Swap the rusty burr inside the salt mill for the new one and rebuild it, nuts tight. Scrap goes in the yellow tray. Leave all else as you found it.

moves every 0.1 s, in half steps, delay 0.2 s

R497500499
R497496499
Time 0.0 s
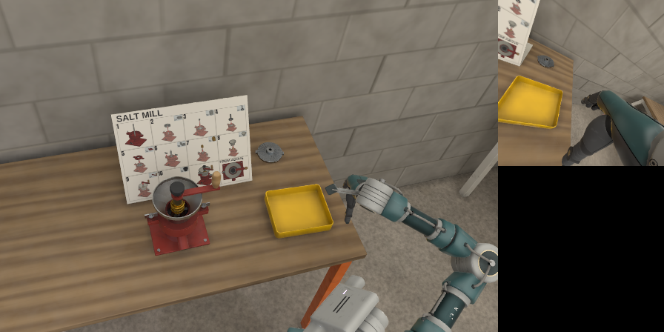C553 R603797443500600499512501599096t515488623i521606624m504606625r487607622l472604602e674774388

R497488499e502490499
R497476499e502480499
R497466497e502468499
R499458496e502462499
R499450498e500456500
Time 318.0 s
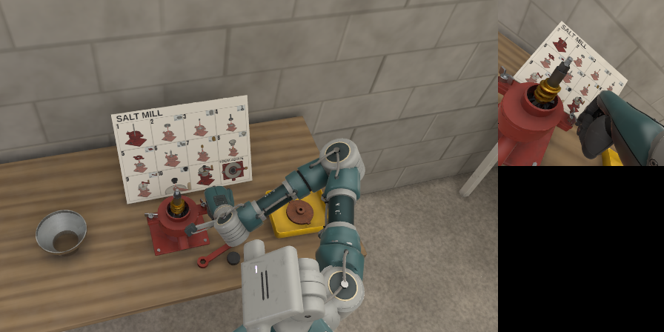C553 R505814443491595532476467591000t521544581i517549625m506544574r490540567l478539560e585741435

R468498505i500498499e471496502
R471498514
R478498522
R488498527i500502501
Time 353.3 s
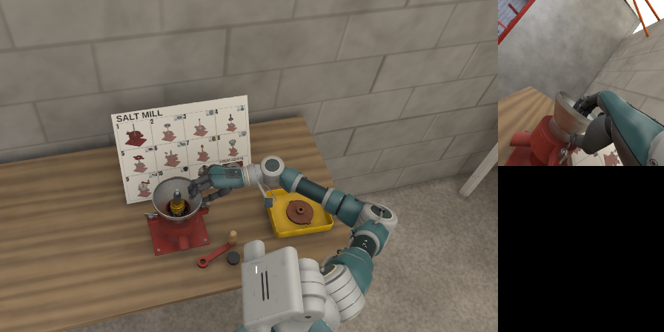C553 R497804445432572485429430488037t515521624i523573625m506573625r490541563l478540556e615781415

hold
R499490498r500499501l500500501
R499474498r500499501
R501456497
R501448496
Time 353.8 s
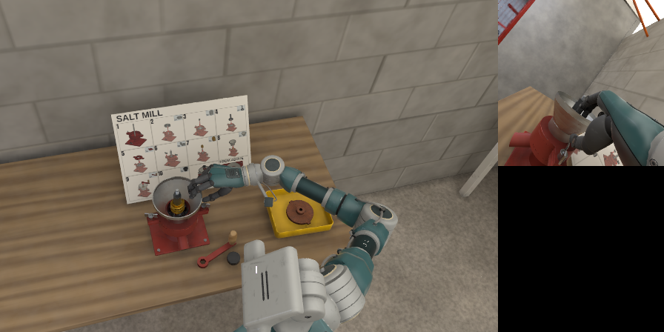C553 R497802446432572485429430488039t515520624i523573625m506574625r490540566l479539559e615780415

R499450496
R499462496
R499476498
R501490497
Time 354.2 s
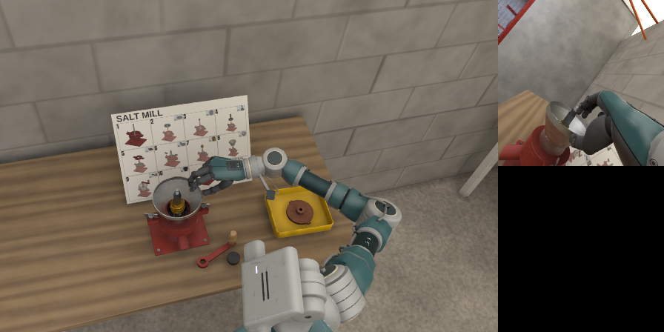C553 R497793445432572485429430488039t515520624i523573625m506574625r490540566l479539559e616776416

hold
R499498496
hold
hold
Re493524492
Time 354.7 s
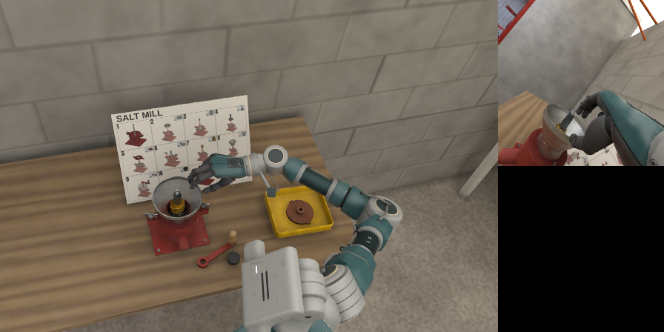C553 R497791446432572485429430488039t515520624i523573625m506574625r490540566l479539559e616775417

Re487544486
R499500496e483554481
Re479554482
Re474556479
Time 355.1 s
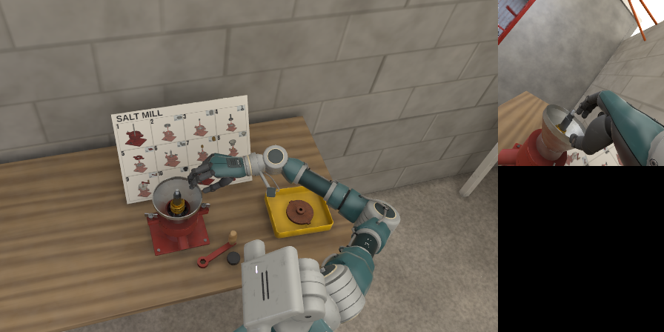C553 R497791445432572485429430488039t515520624i523573625m506574625r490540566l479539559e615780415

Re469558479
Re467552480
hold
hold
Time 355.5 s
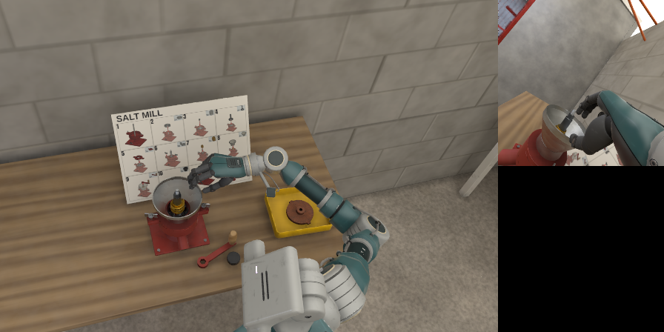C553 R497791446432572485429430488039t515520624i523573625m506574625r490540566l479539559e610791411

hold
R511498490503506490500t500498500i500502500m500502500
R521496482504512482500
R526496478505514477500t500499500
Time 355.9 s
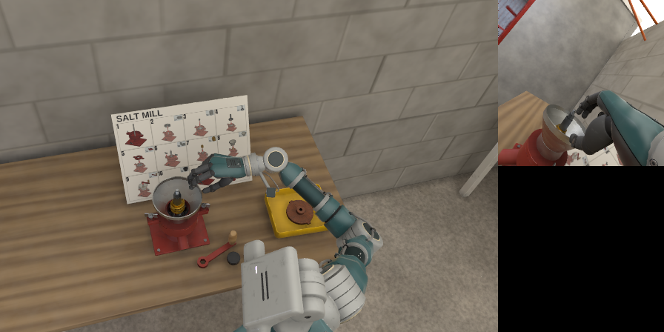C553 R497791446432572485429431488039t515520624i523573625m506574625r490540566l479539559e609793410

R527500480504514475500
R525504481502514476500
R525506481502514476500
R525508481502514476500
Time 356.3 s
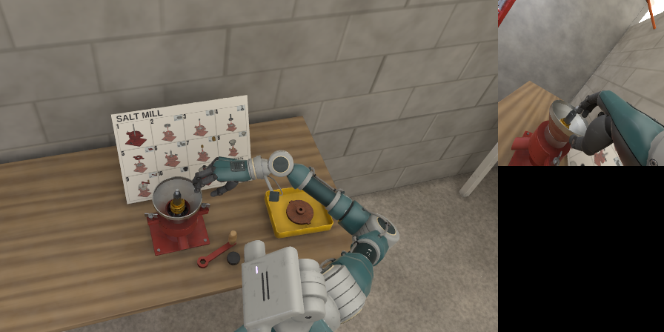C553 R503792442444583494417444494042t515518624i523575625m506576625r490540566l479539559e620782410

R525512481502514476500
R525518481500514477500
R525522481500514477500
R526530483500514475500
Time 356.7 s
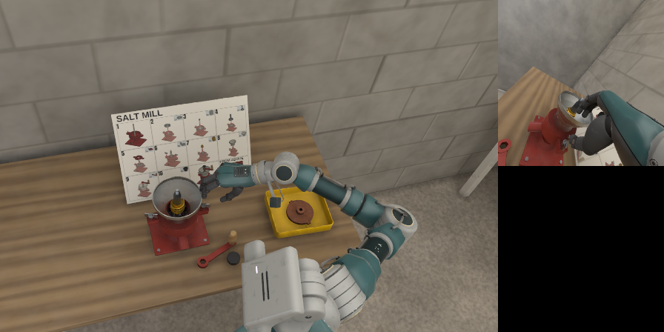C553 R509794440457590499410457501042t515518624i523575625m506576625r490540566l479539559e625774410

R526538483500516475500
R524548483498516475500
R523556481498514475500
R523562481496514476500
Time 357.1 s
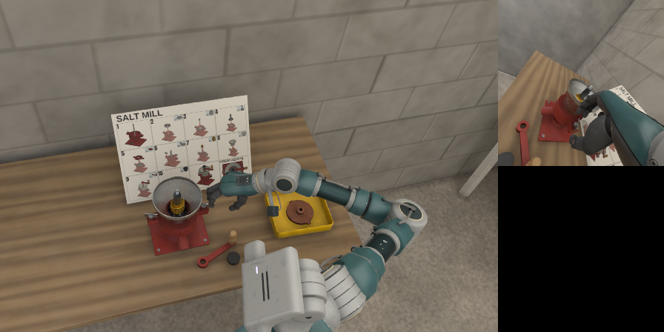C553 R515802436476597503404476513042t515518624i523575625m506576625r490540566l479539559e629767410

R526562483497514478500
R524562483497514478500
R521560486497512480500
R512548492498508488500
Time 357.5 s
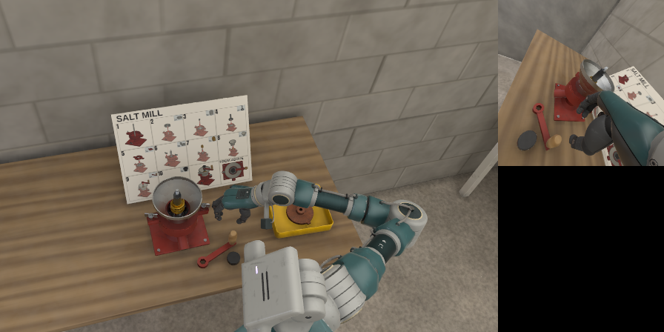C553 R520813433490600502403490522042t515518624i523575625m506576625r490540566l479539559e629768410

R506534494
R501518496499500498500
hold
hold
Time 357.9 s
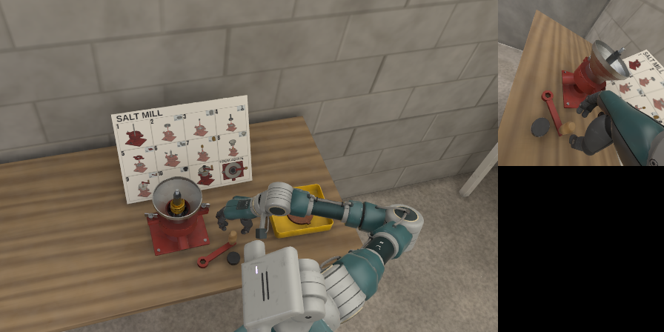C553 R524824432500600500404500528042t515518624i523575625m506576625r490540566l479539559e628772409

hold
hold
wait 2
R499516498
R499534498
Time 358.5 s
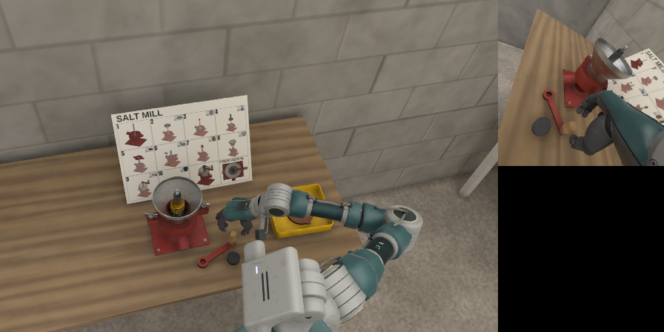C553 R524825432500600500404500528042t515518624i523575625m506576625r490540566l479539559e628773409

R499542496
R499538498
R499530498
R499520498503500501500
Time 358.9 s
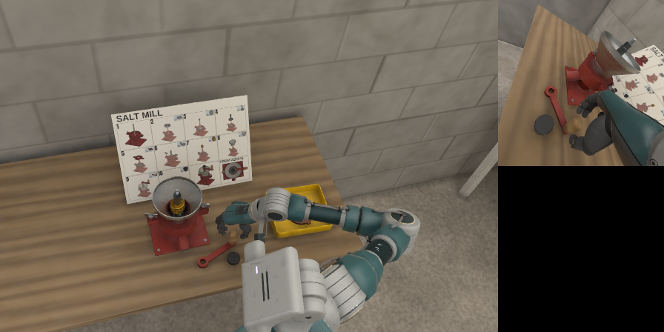C553 R524831432500600500404500528042t515518624i523575625m506576625r490540566l479539559e627775408

R499510498
hold
R499500496500500500500
Rt500503500i500498500m500497500
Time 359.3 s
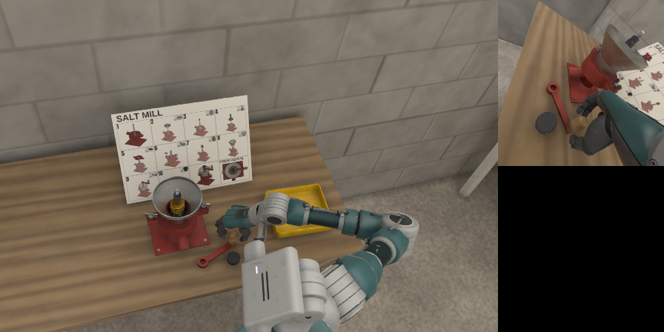C553 R524835432500600501404500528042t515518624i523575625m506576625r490540566l479539559e627777407

Rt500506500i500496500m500495500
Ri500496500
Rt500505500i500496500m500495500
Rt500504500i500496500m500495500
Rt500504500i500496500m500495500
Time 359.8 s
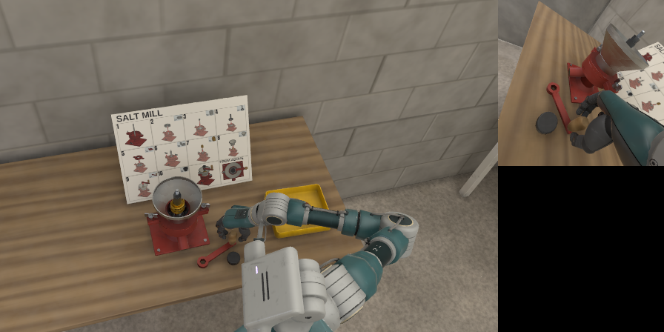C553 R524835431500600500404500528033t515523624i523572625m506571625r490540566l479539559e627777407

Rt500504500i500496500m500495500
Rt500504500i500496500m500495500
Rt500502500i500496500m500495500
Rt500499500i500496500m500500499
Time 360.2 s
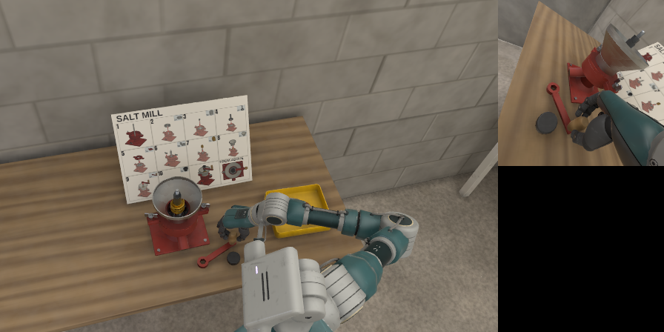C553 R524835432500600500404500528023t515528625i523567625m506565625r490540566l479539559e627777407

Ri500495500m500500499
Rt500502500i501500500m500499500
Rt501512497i500497499m500494499r500500499l500501499
Rt502520494i499494497m499491497r500500497l501500497
Ri498492497m499491496l501500497
R499498498t501519494m499490496r500500497l501501497
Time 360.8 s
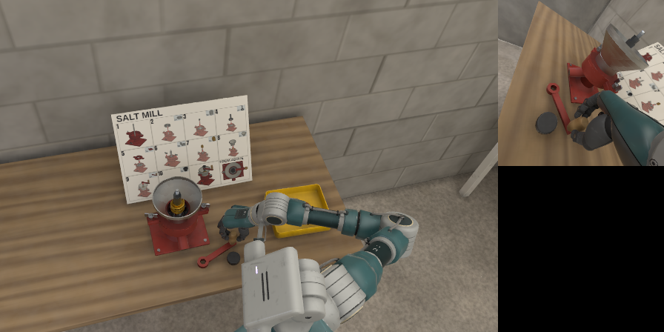C553 R524835432500600500404500528020t515528625i524563625m507563625r490540566l479539559e627777407

Ri499491498r500500497l501500497
Rm500490496l500500498
Rt502519494r500500497l500500498
Rt502520493i498491497m500489496l500500498
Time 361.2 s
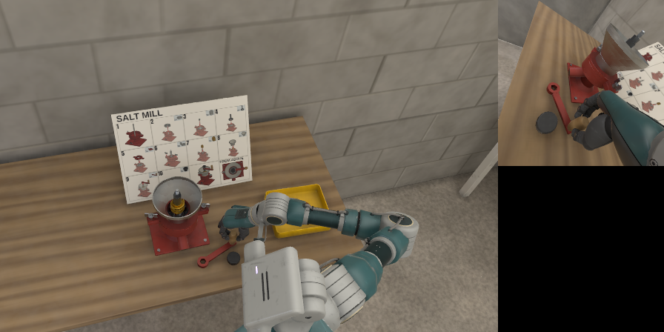C553 R524835432500600500404500528017t515530624i524562625m506563625r490540561l479539555e627777407

R499492498t502521493r500501497l500501498
R499486498
R499478496t502522493m500489495r500501498l500501499
R499476496i499490497m500488495r500501499l500501499
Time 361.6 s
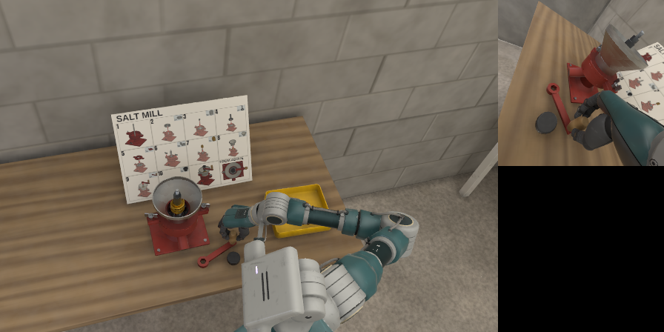C553 R524835432500600500404500528017t515530624i524562625m506563625r490540558l479540552e627777407

R499476496t502523492i498489496r500501499
R499482498t502524491m499487494l500501499
R499488498r499501499
hold
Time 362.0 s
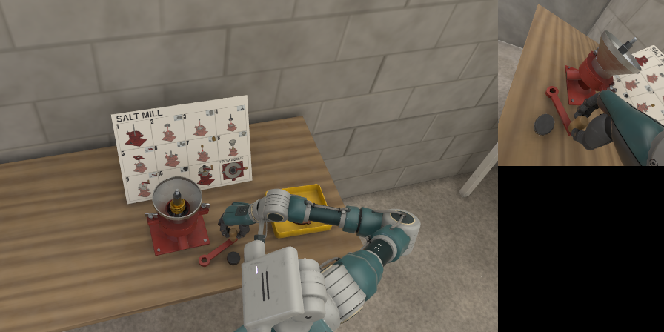C553 R524830432500600500404500528017t515530624i523562625m507563625r490542557l478541551e627775408

hold
hold
Re502510493
R499498496e499530484
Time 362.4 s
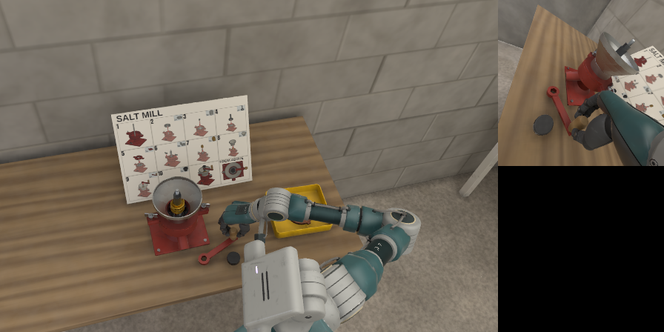C553 R524830432500600501404500528017t515530624i523562625m506563625r490542556l478542551e627775408

Re496546476
Re492554471
Re489558468
Re484560465
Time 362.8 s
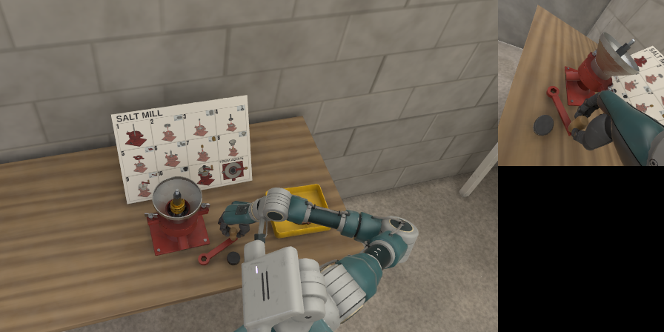C553 R524830432500600500404500528017t515531624i523562625m506563625r490542556l478542551e626783403

Re486548471
hold
hold
R499494498
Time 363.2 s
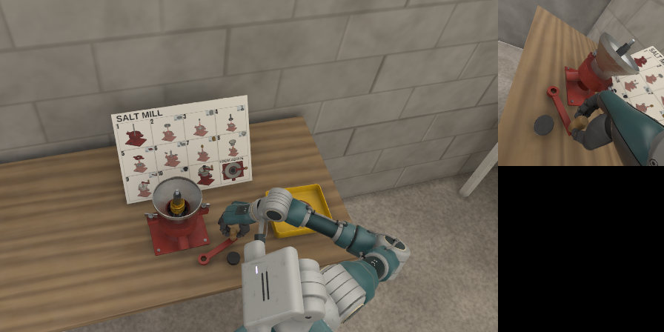C553 R524830432500600500404500528017t515531624i523562625m506563625r490542556l478542551e623793398

R503482503
R508464510500502500500
R512446517500504500500
R514432523498504501500
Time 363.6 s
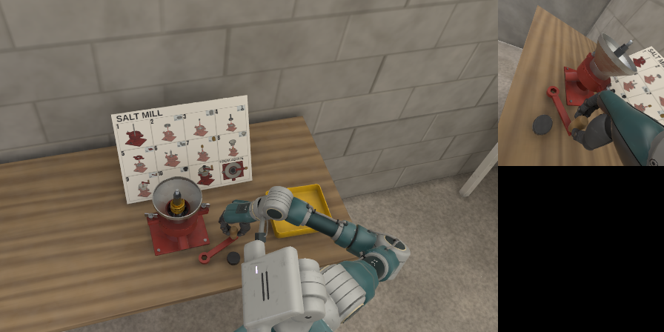C553 R525827433500600500404500528017t515531624i523562625m506563625r490542556l478542551e624791399

R517420526498506501500
R519412529501506502500
R521408531500506500500
R521406531498506501500e502464523
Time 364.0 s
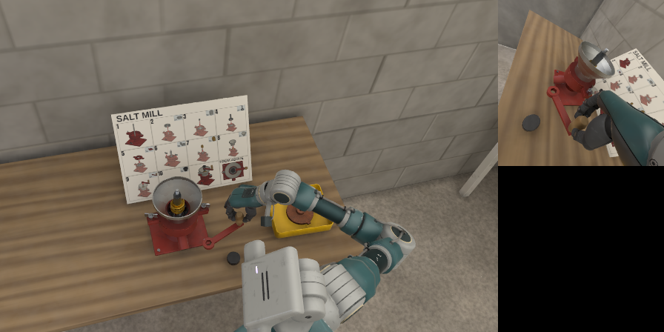C553 R528811439500600500405500532017t515531624i523562625m506563625r490542556l478542551e626783404

R521406531498506501500
R521408531500506500500
R522408533500506500500
R521408531500506500500
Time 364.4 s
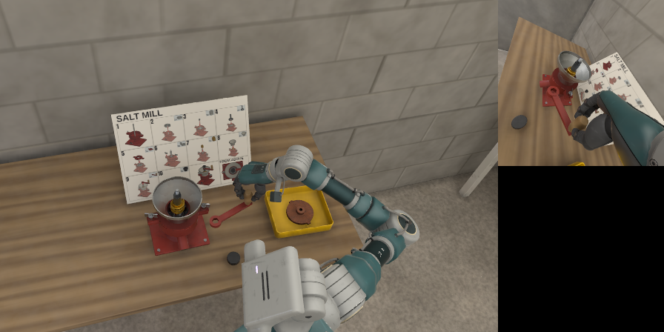C553 R532795445500600499407500536017t515531624i523562625m506563625r490542556l478542551e626777408

R521408531500506500500
R521412529500506500500
R517422526499506503500
R510434524499506503500
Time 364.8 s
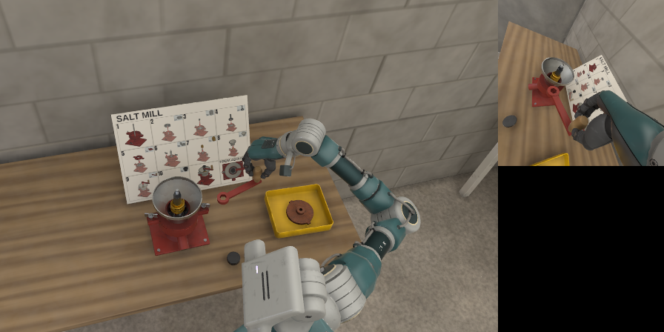C553 R538774453500600499408500540017t515531624i523562625m506563625r490542556l478542551e623767415

R500450525500506500500
R486464528500506500500
R473480531500508500500t501523492i499488496m499486494r500501499
R462490530500510500500
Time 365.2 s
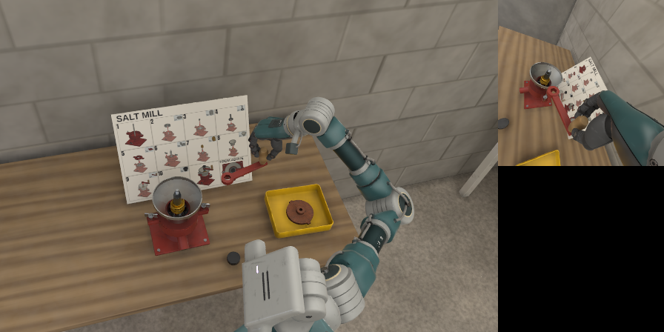C553 R539764458499600499410500543017t515531624i523562625m506563625r490542556l478542551e620764418

R455496516501510502500
R449496499501510502500
R445498477501510502500
R438498462501510502500
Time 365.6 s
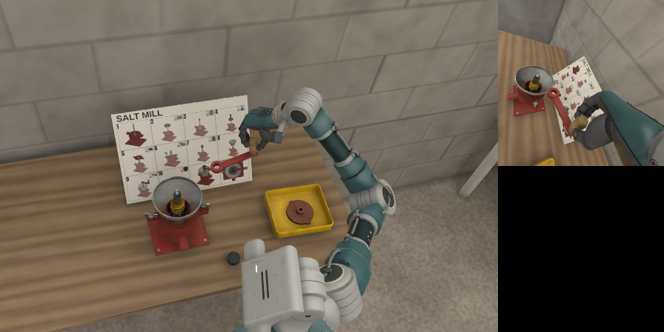C553 R529762463499600499413500550016t515531624i524562625m505563625r490543556l478542551e608766425

R432498452501512502500
R429496448501512502500
R437498452498512501500
R448498461498510501500
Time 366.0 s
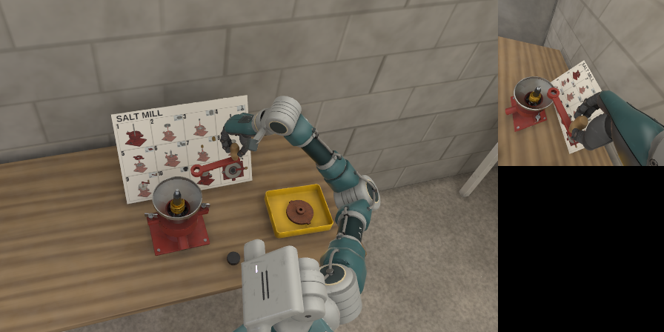C553 R517762456498600499417499556016t515531624i525562625m505563625r490543556l478542551e600767428

R463498473501506502500
R476498481501504502500
R488496489
hold
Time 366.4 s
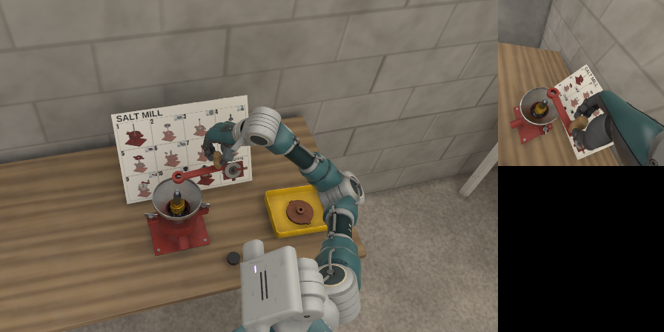C553 R507762449497600499421499561016t515531624i525562625m505563625r490543556l478542551e591768430

R499498496
hold
hold
hold
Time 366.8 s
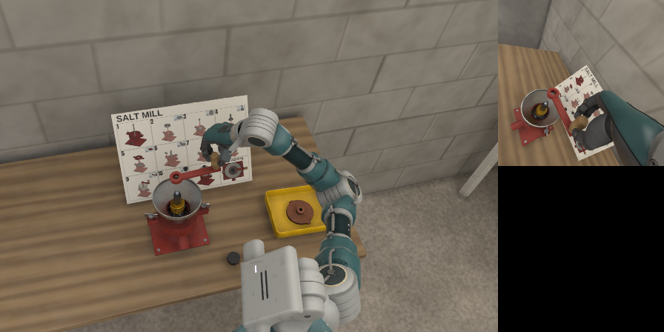C553 R506762448497600498421499561016t515531624i525561625m505563625r490543556l478542551e589768431

hold
R496508506500488500500
R491520516497476499500t502523492i497488496m500485493
R487528524497468499500
R486528526497466499500
R487528524497468499500
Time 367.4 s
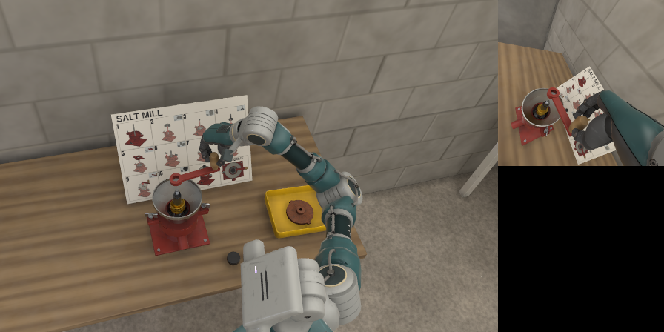C553 R505765450498600498416500555016t515530624i524561625m505562625r490543556l478542551e589769430

R488526519497472499500
R491526512500480500500
R497524503
R499522498500498500500
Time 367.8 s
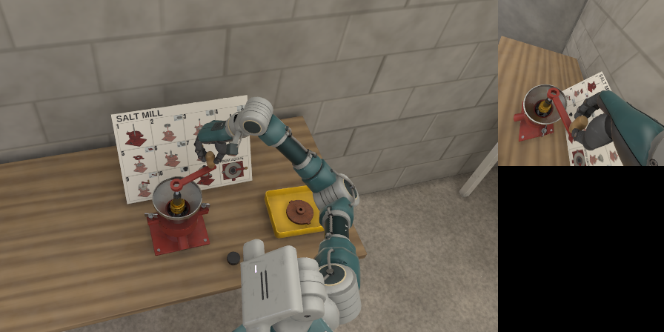C553 R503771456500600495406502534016t515530624i524562625m505562625r490543556l478542551e588771430

R501518496
R499510496
hold
hold
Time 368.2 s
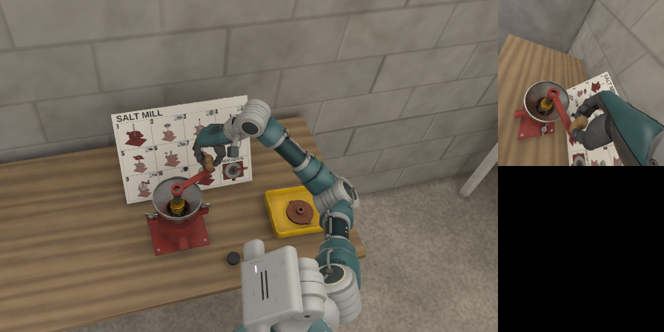C553 R502776456500600495405502530016t515530624i524562625m505562625r490543556l478542551e588773429

hold
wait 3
R499502496
R496506495498498501500
R497508497
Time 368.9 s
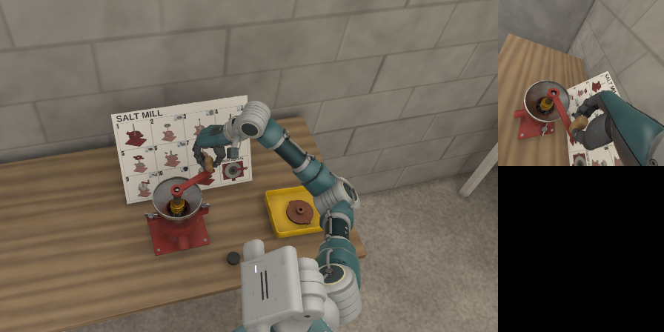C553 R502777456500600495405502530016t515530624i524562625m505562625r490543556l478542551e589774429

R499506496
R501504497
R501502497
R502500499
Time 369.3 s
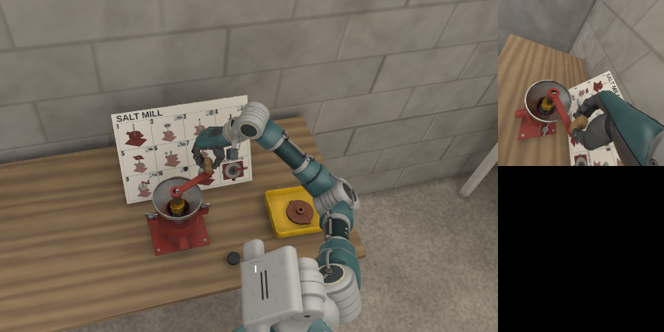C553 R502779456500600494405502530016t515530624i524561625m505562625r490543556l478542551e589775428

R504500499
R504500501501500502500
R504502501499500503500
R506504500498500505500
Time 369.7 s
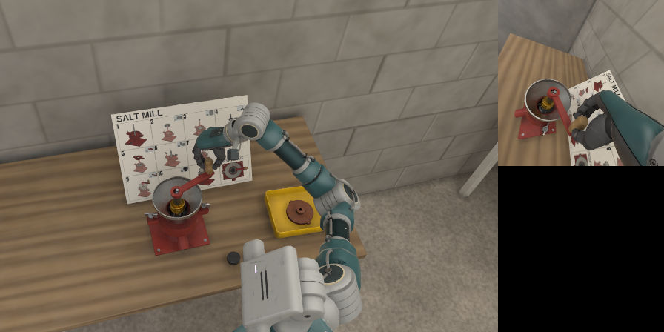C553 R502779457500600494405502530016t515530624i524561625m505562625r490543556l478542551e589775428

R507508502494500508500
R505510502494500508500
R504514501494500508500
R502514499494500508500
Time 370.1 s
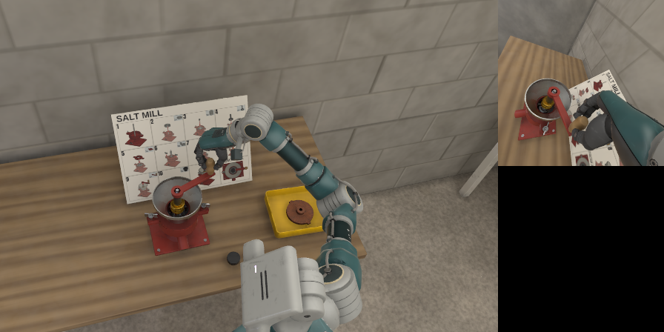C553 R503781457496600492404499530016t515530624i524561625m505562625r490543556l478542551e592776427

R502512499494500506500
R501508497
R501506496
hold
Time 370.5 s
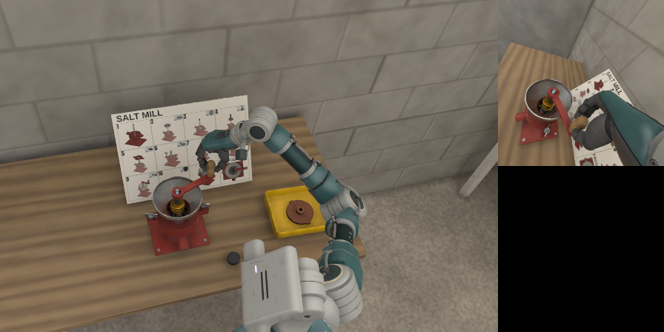C553 R504784458491599488405495530016t515530624i524561625m505562625r490543556l478542551e594779425

hold
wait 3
R499498496t501512497i499494498m500492497
Rt500499500i500499500m500499500
Ri500501500m500501500
